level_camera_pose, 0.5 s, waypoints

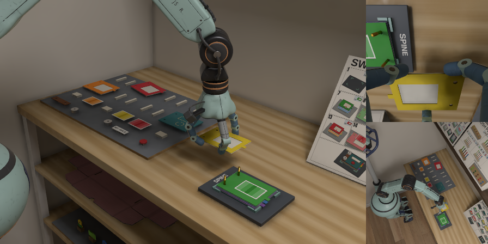R 93 504 894, 7 100 5, -27 -3 96, 84, tips 0 -37 137, 33 16 137, -67 38 147. Base. Camera 580, 1 44 90, 100 -2 0
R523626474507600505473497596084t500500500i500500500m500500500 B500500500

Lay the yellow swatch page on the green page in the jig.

R534626442508600504473498596070t500502499i497502500m513491504
